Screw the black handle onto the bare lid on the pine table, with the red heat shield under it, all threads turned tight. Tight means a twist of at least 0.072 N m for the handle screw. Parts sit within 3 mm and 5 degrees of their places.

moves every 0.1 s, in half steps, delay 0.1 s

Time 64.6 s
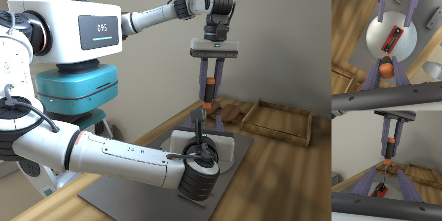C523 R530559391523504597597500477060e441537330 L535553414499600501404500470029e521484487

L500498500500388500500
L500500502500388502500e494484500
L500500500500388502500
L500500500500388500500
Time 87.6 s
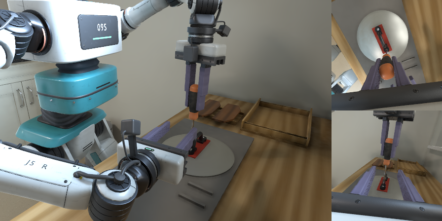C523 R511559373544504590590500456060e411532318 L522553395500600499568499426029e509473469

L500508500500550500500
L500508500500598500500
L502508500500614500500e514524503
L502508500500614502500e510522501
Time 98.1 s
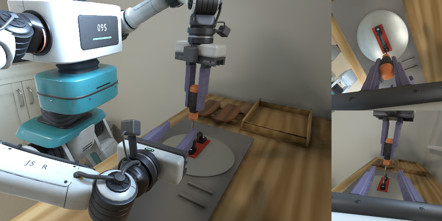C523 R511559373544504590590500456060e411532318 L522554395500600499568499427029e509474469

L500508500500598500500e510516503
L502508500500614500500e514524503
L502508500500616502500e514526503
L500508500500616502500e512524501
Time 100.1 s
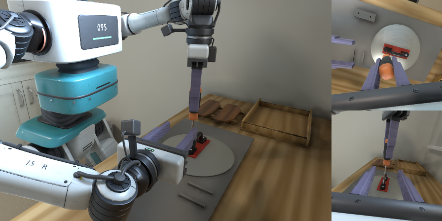C523 R511559373544504590590500456060e411532318 L522554395502600500537499593029e516490470

L500506502502606500500e504512504
L502502502502560500500
L502496502500504502500
L502494502500448500500
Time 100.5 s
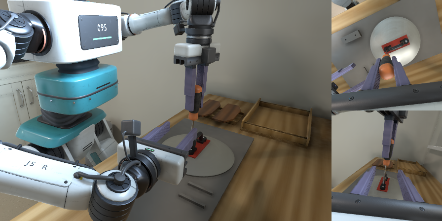C523 R511559373544504590590500456060e411532318 L522553395501600499573499568029e517491470

L500496500502408500500e494488494
L498500498502392500500
L498500500500390500500
L500500500500388500500e494486498
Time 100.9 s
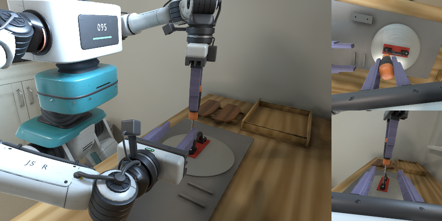C523 R511559373544504590590500456060e411532318 L522553395501600501505499600029e516489469

L502498500500388500500
L500498500502388500500
L500500500500388500500e496488498
L500500500500388500500
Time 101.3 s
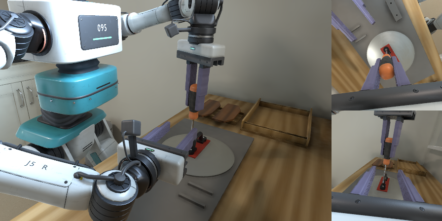C523 R511559373544504590590500456060e410532318 L522553395500600502428499569029e515486469

L500498500500388500500
L500500498500388500500e496488498
L500500500500388500500
L500498500500388500500
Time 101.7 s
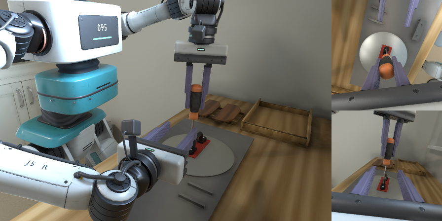C523 R511559373544504590590500456060e411532318 L522553395499600501400499490029e514484469

L500500500500390500500e494484500
L500500500500390500500
L500500500500388500500e492480500
L502500502500388500500
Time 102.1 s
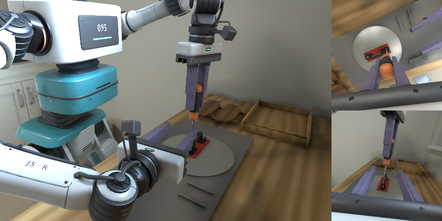C523 R511559373544504590590500456060e410532318 L522553395499600500442499419029e513480469

L500498500500388500500
L500498500500388500500e492482500
L500500500500388500500
L500500500500388500500e486476499
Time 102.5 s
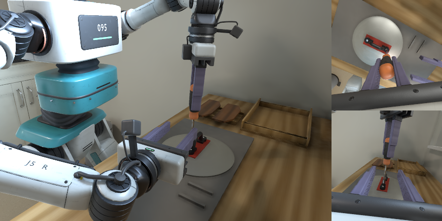C523 R511559373544504590590500456060e411532318 L522553395500600499524499403029e511477469

L500500500498396500500
L500504500498436500500
L500512502500478500500
hold
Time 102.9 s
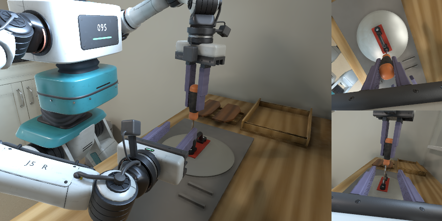C523 R511559373544504590590500456060e411532318 L522554395500600498568499426029e509474469

hold
L502508500500550500500e506510500
L502508500500598500500e512520501
L500508500500614500500e514524503
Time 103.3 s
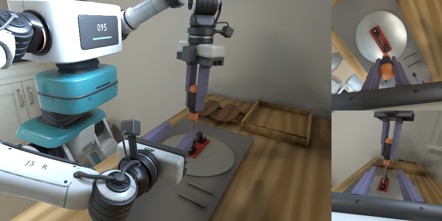C523 R511559373544504590590500456060e411532318 L522554395499600499538499407029e510476469

L500508498500616500500e512524501
L500508498500616500500e512526499
L500508500500616500500e510522499
L500508500500616502500e510524501
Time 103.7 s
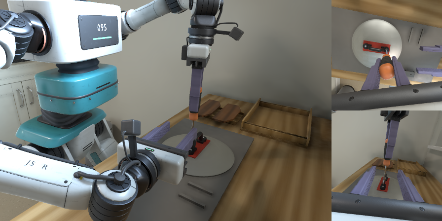C523 R511559373544504590590500456060e411532318 L522554395499600500454499411029e512480469

L500508500500616502500e508522500
L500508500500616502500e506518500
L498508500500616500500e508520500
L498508500500616500500e508520500
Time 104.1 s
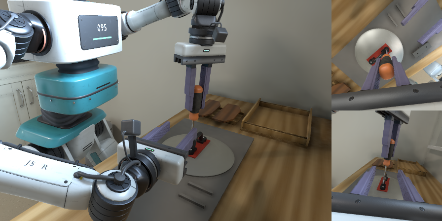C523 R511559373544504590590500456060e411532318 L522554395499600501402500478029e514484469

L498508500500616502500e506518500
L500508500500616502500e506518500
L498508500500616502500e504514500
L498508502500616502500e506514502
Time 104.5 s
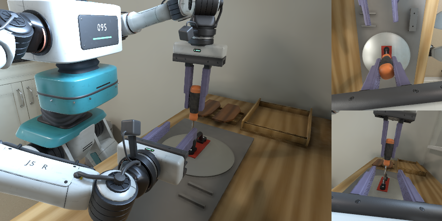C523 R511559373544504590590500456060e411532318 L522554395500600501420499560029e514486469

L498508502500616500500e508518504
L500508502500616502500e506516502
L500508502502616502500e504514502
L500508502502616500500e506514504
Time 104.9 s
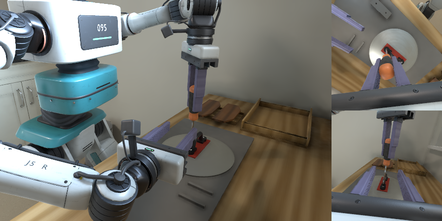C523 R511559373544504590590500456060e410532318 L522554395501600501494499600029e515489469

L500508502500616500500e508516504
L502508502500616502500e506514506
L502506502502608500500e504512504
L500502500502560500500
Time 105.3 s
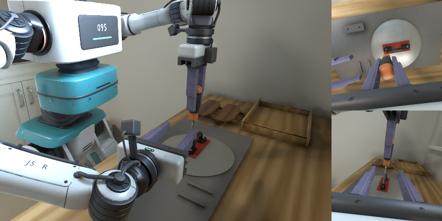C523 R511559373544504590590500456060e411532318 L522554395502600500571499570029e517491470

L500496502500504500500
L500494502500448500500
L500496500500408500500e494486494
L500500500502392500500
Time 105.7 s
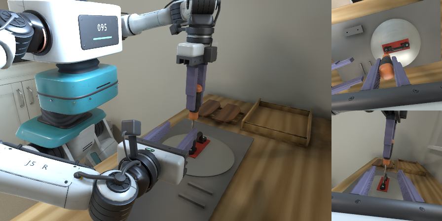C523 R511559373544504590590500456060e411532318 L522553395502600500546499589029e516490470

L500498500500388500500
L500500500500388500500e496490496
L500500500500388500500
L500500500500388500500e496490496
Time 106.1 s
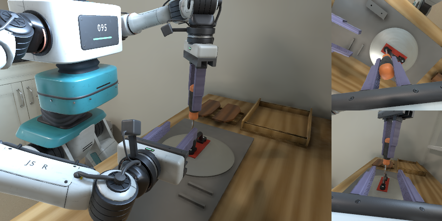C523 R511559373544504590590500456060e411532318 L522553395501600501463499593029e515488469

L500500500500388500500
L500498500500390500500e496488496
L498500498500390500500
L500500498500388500500e494486498
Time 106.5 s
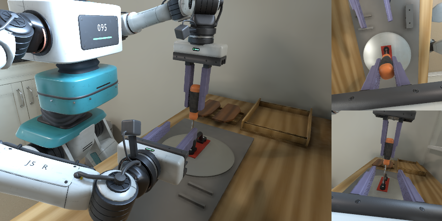C523 R511559373544504590590500456060e411532318 L522553395500600501406499533029e514486469

L500500500500388500500
L500498500500388500500
L500498500500388502500e496486502
L502500500500388502500
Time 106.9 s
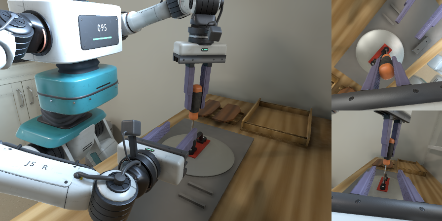C523 R511559373544504590590500456060e411532318 L522553395498600501413499450029e513483469

L500500500500388500500e492480502
L500500500500388500500
L500498500500388500500
L500500502500388500500e492478500
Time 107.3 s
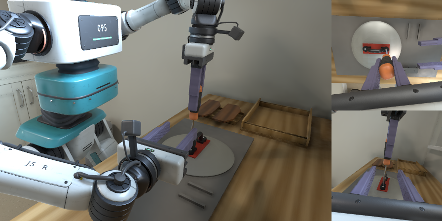C523 R511559373544504590590500456060e410532318 L522553395498600499481499402029e512479470

L500500502500388500500
L500498500500390500500e486476499
L500500500500398500500
L500506500500436500500
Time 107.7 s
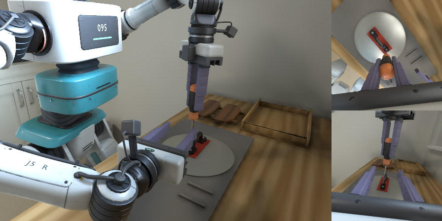C523 R511559373544504590590500456060e411532318 L522553395500600498560499420029e509474469

L500512500500478500500
L500508500500496500500
L500508500
hold
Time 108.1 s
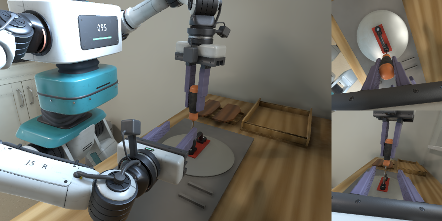C523 R511559373544504590590500456060e410532318 L522554395500600498568499426029e509474469

hold
L500508500500548500500
L500508500500596500500e512518503
L502508500500612500500e512520501
L502508500500612500500e512522501
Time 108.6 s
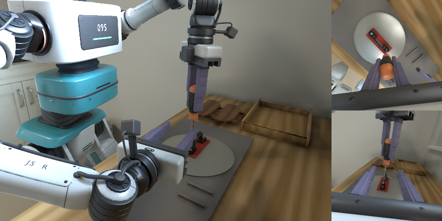C523 R511559373544504590590500456060e411532318 L522554395499600499518499402029e511477469

L500508498500612500500e512524501
L500508500500612502500e512526499
L500508500500614502500e510524499
L500508500500614502500e508522500
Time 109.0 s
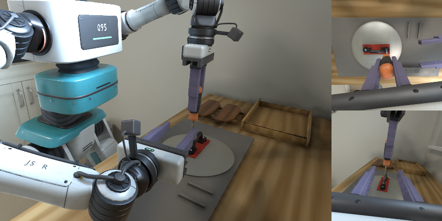C523 R511559373544504590590500456060e411532318 L522554395499600500439499421029e513481469

L498508500500614500500e508520500
L498508500500610500500e506518500
L500508500500592502500e506518500
L500508500500574502500e504512500
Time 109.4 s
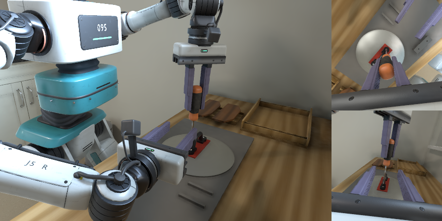C523 R511559373544504590590500456060e411532318 L522554395499600501401499486029e514484469

L498508500500566502500
L498508500500564502500
L498508500500564502500
L498508500500564502500
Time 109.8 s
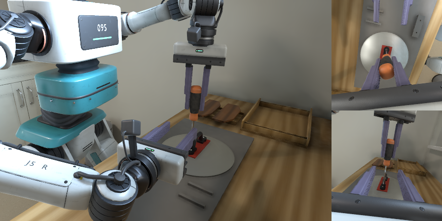C523 R511559373544504590590500456060e411532318 L522554395500600501406499533029e514486469

L498508500500564502500e502506500
L498508502500560502500
L498508502500546502500
L498508502500532502500
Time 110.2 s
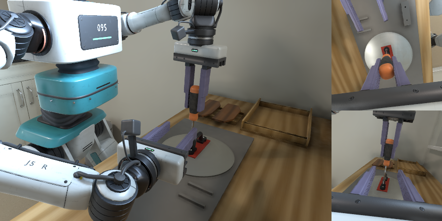C523 R511559373544504590590500456060e410532318 L522554395500600501426500567029e515487469

L498508500502526502500
L498508500502524500500
L500500500500500500500
hold
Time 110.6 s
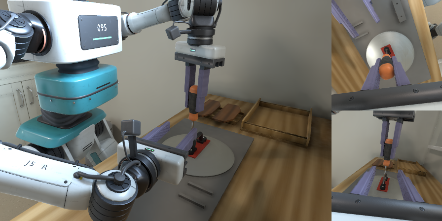C523 R511559373544504590590500456060e410532318 L522554395501600501433500574029e515487469

hold
hold
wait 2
L500500500500506500500
L502496500500510500500
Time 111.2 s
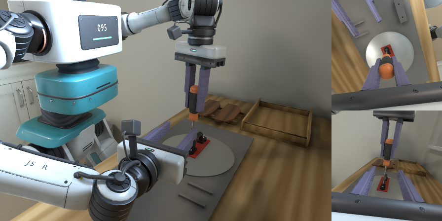C523 R511559373544504590590500456060e411532318 L522554395500600501432499574029e515488469

L502488500
L500478500500490500500
L500472500500450500500
R500500502500500500496 L500474498500412500500e490476499
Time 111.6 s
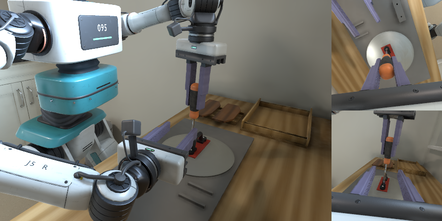C523 R511559373544504590590500456060e411532318 L522551395500600501429499570029e514486469

R509494518 L500486498500400500500e490478499
R516490535 L500496500500400500500e494486500
R523486545 L500500502500400500500
R525484549 L500500500500398500500
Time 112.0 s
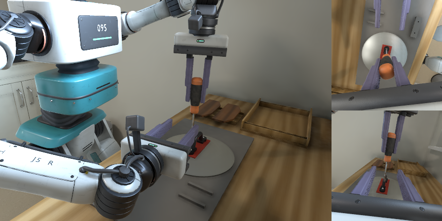C523 R514557378544504590590500456056e413533319 L522548395500600501400500502029e513482469

R525484551 L500500500500398500500e496488500
R523486551 L502500500500400500500
R525490551 L500498500500400500500e492482502
R525492549 L500500500500406500500
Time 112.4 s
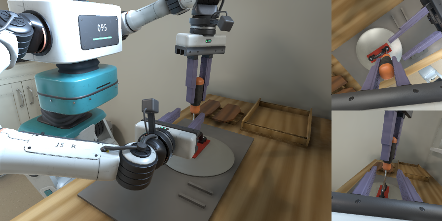C523 R520554389544504590590500456056e418534320 L522548395499600501427500432029e512479469

R520492541 L500498500500442500500
R514494531500500500460
R507498516500500500460
R502500504500500500460
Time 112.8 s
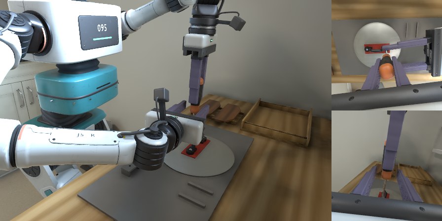C523 R524553398544504590590500456056e422536321 L522548395499600500455500411029e511478469

hold
R500500500500500500460
hold
hold
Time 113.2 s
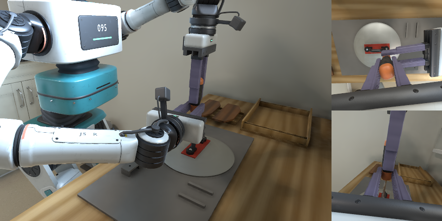C523 R524553398544504590590500456027e422536321 L522548395499600500455500411029e511478469

hold
L500500500500500500531
hold
hold
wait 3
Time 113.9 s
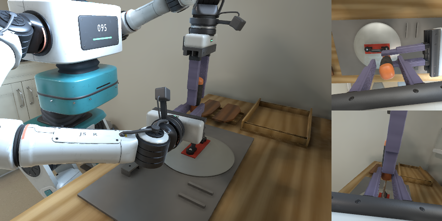C523 R524553398544504590590500456027e422536321 L522548395499600500455500411060e511478469

L500486500
L500462502
L500436504
L502414504e480466499
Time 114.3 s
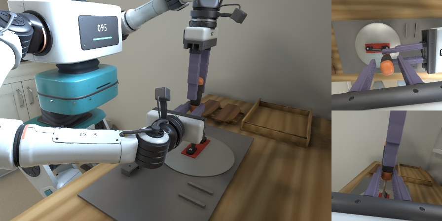C523 R524553398544504590590500456027e422536321 L523540395499600500455500411060e510476469

R489500491492494496500 L503414518e483460511
R473502475478484493500 L504434544e496462540
R460504462466476492500 L508460572
R452504457459472490500 L513482591
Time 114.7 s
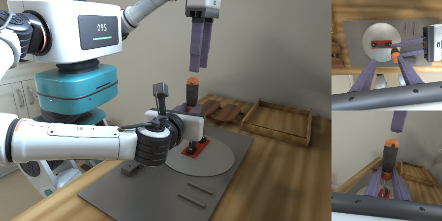C523 R518553393535517592594490467027e422530319 L524525404499600500455500411060e509468478

R451506453457470488500 L513494599
R451510451457468488500 L512500604e518492603
R451514451457468488500 L511500598e507494598
R453518451457468488500e504460494 L511498590e503500586
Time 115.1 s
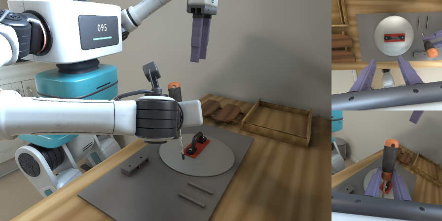C523 R507555382516545588597475495027e422521317 L527525426499600499455499411060e514466500

R455522450457470488500 L508498572e502502566
R457526450455470488500 L507500548e500502542
R459532452455468488500 L503500526
R463536452457468488500
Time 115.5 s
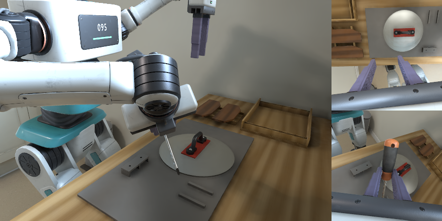C523 R498561371502571570592471527027e421514316 L529524438499600500455499411060e514466511

R465540454457470488500
R465544454457470490500
R467548454457470490500
R470552456457468488500
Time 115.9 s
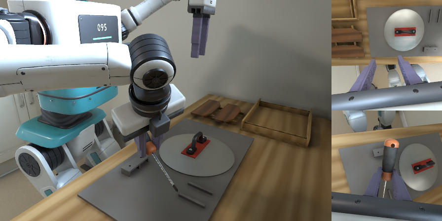C523 R490571361495590543580477556027e420512316 L529524438499600500455500411060e514466511

R470552456457468488500
R472550456457470488500
R476550457461472488500
R480556463465476490500
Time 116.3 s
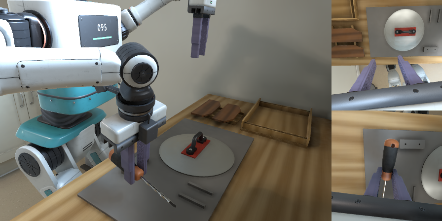C523 R484583351498599511562493578027e416512315 L529524438499600500455500411060e514466511

R485558475476484495500
R493552490
R498542498
R500532500500500498500
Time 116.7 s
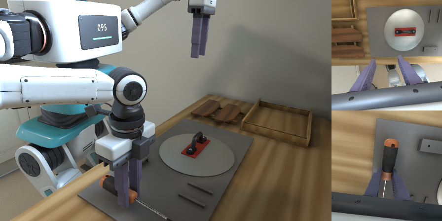C523 R481594348499600500556500583027e415516315 L529524438499600500455500411060e514466511

R500520500
R500508500500500500500
hold
hold
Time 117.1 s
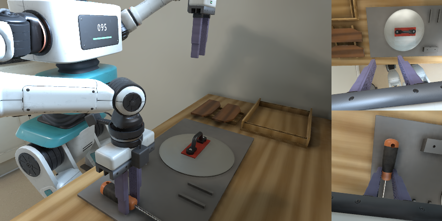C523 R481597348499600500556500583027e415517315 L529524438499600500455500411060e514466511

R500498502500500500521
hold
R500500500
hold
hold
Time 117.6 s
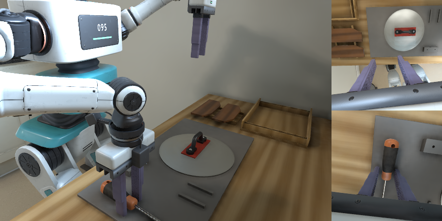C523 R481597348500600500556500583048e415517315 L529524438499600500455500411060e514466511

hold
R500496500
R500478500
R500454500500500500540
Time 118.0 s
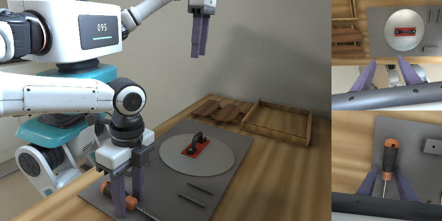C523 R481596348499600500556500583048e415516315 L529524438499600500455500411060e514466511

R496432502500500500540
R490418505500500500540
R482414507500500500540e484466495
R472420510500500500534
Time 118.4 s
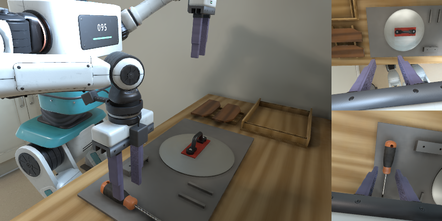C523 R480580349500600500556500583067e412510315 L529524438499600500455500411060e514466511

R472434510
R476452509 L500500500
R486476505
hold
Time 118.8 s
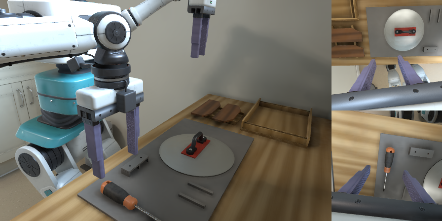C523 R475567351501600500556500583090e409507314 L528524438499600500455500411060e514466511

R500500500
hold
hold
hold
